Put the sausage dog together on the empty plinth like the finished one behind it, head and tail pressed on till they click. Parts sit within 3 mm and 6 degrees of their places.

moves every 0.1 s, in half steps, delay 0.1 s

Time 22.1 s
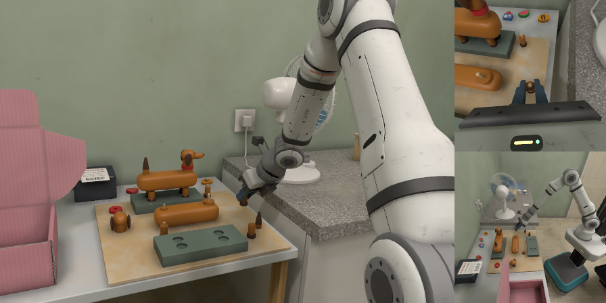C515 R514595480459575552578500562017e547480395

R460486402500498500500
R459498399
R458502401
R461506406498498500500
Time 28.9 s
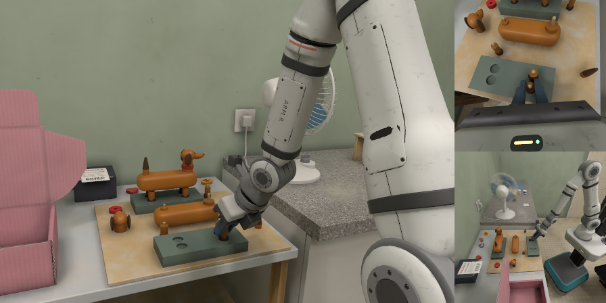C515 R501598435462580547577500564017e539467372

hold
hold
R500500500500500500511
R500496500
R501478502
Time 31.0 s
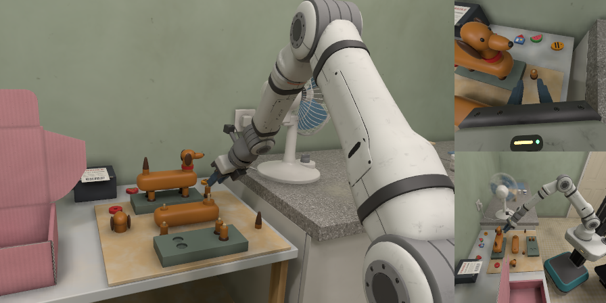C515 R492592502452572550572500570028e539489402

R471504542503498503500
R485500521
hold
hold
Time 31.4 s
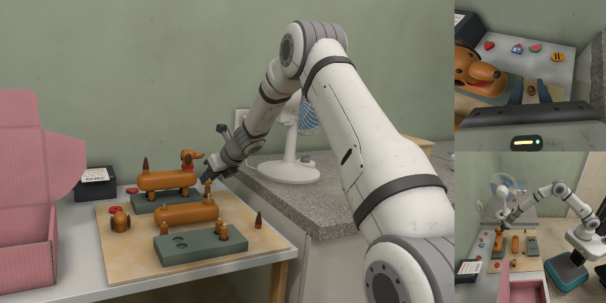C515 R487594510450570551571500570028e536497408

hold
hold
R500512500
R500524500
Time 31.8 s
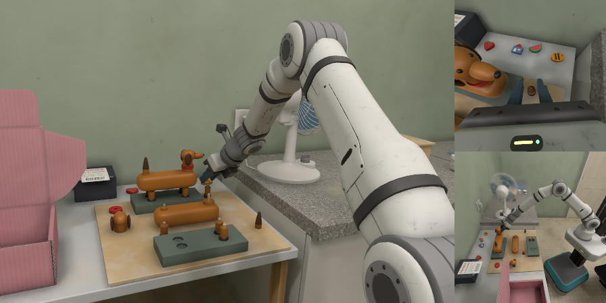C515 R487593510450570551571499570028e536497408

R500532500
R500530498
R500526498
R500518500
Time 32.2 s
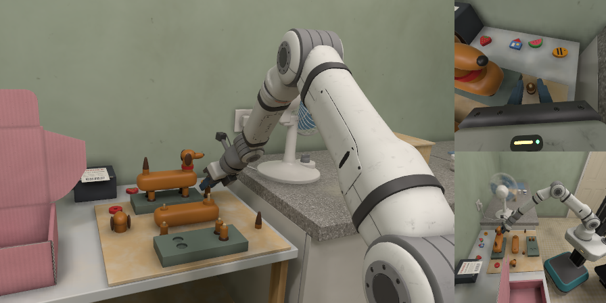C515 R487600510450570551571500570028e535500410

R500510500
R500504500
hold
R500500500500500500472
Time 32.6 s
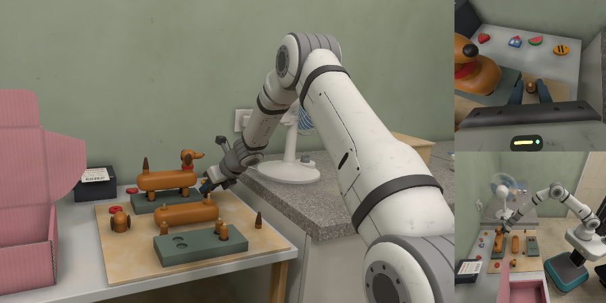C515 R487602510450570551571499570028e535501411

hold
R502502500
hold
hold
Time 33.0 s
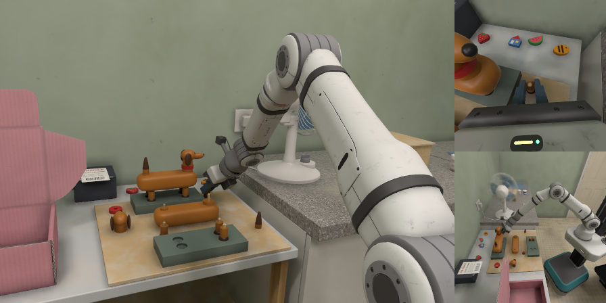C515 R487602510450570551571500571018e535501412

hold
R504482491
R512464478
R526456453500498500500
R538462427
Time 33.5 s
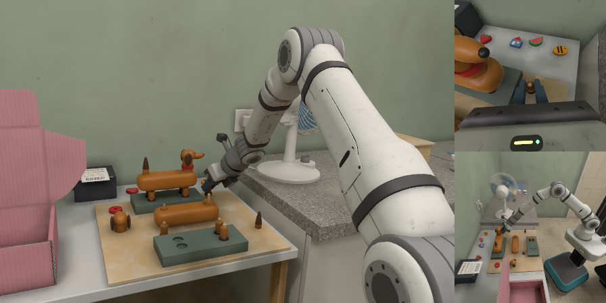C515 R488599508450570551571499570017e536498409

R546472412500496500500
R548482407
R544488404498496500500
R537488400498494500500
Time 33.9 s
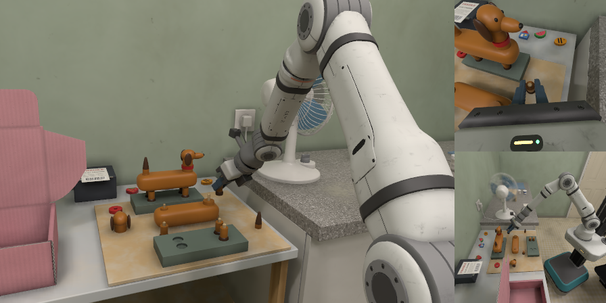C515 R498592490449570550570499572017e542484398

R521488396
R505488394500496500500
R482488397500496500500
R462486402498496500500
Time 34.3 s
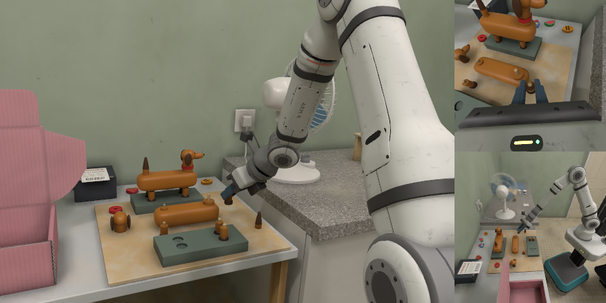C515 R503590468448570549568499574017e545474386

R444488410498494500500
R432490417
R426492422500496500500
R424496426500496500500
